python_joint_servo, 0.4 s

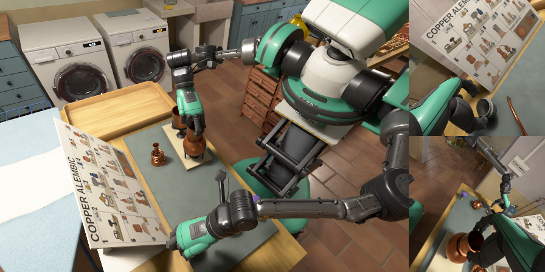R joints 56 61 -27 113 96 -84 -30, 479 -212 186, -1 0 -100, 34 94 -1, 45, tips 15 16 125, 24 76 125, 6 76 125, -10 43 56, -22 42 51. L joints 94 22 -85 64 73 -51 14, 705 43 87, 0 -1 -100, -87 50 0, 54, tips 15 -12 125, 24 -81 125, 6 -81 125, -10 -40 66, -21 -39 59. Torso joints 157. Camera 818 180 694, -48 -49 -73, -75 66 5
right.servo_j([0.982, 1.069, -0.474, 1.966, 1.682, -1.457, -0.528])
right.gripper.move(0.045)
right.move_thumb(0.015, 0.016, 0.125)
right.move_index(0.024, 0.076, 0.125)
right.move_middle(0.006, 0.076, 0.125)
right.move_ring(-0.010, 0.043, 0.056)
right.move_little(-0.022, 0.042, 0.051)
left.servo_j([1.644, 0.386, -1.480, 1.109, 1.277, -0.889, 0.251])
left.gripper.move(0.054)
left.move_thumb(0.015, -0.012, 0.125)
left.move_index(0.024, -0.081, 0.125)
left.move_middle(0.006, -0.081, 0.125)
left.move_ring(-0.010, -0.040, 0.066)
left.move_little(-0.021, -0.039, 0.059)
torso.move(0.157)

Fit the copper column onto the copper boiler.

right.servo_j([0.963, 1.073, -0.476, 1.970, 1.675, -1.441, -0.536])
right.gripper.move(0.030)
right.move_thumb(0.015, 0.024, 0.124)
right.move_index(0.023, 0.072, 0.125)
right.move_middle(0.006, 0.073, 0.125)
right.move_little(-0.021, 0.042, 0.052)
left.servo_j([1.644, 0.387, -1.480, 1.109, 1.277, -0.889, 0.252])
left.move_middle(0.006, -0.082, 0.125)
left.move_ring(-0.010, -0.041, 0.066)
